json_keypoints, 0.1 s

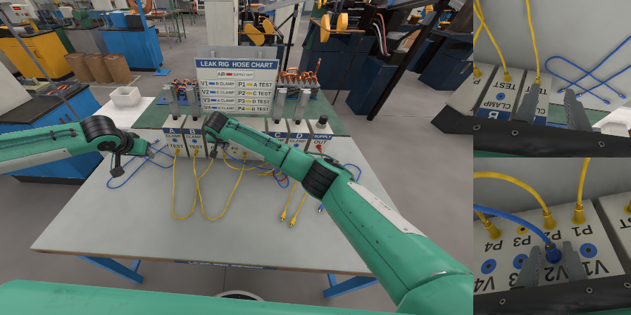R 735 109 940, 51 1 -86, -1 100 1, 31. L 573 377 1008, 50 -1 -87, 1 100 0, 35. Base. Camera 136 8 1462, 70 5 -71, 7 -100 0
{"right": {"points": [673.2, 108.0, 1042.7, 734.7, 83.6, 939.5, 734.4, 134.2, 939.7]}, "left": {"points": [512.7, 377.6, 1111.6, 573.1, 404.0, 1007.7, 572.5, 349.4, 1007.8]}, "base": [0.0, 0.0, 0.000]}

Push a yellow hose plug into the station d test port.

{"right": {"points": [673.5, 108.6, 1043.4, 734.8, 83.7, 940.2, 734.9, 134.2, 940.4]}, "left": {"points": [513.5, 377.8, 1111.0, 573.7, 404.2, 1007.0, 573.1, 349.6, 1007.1]}, "base": [0.1, 0.0, 0.000]}
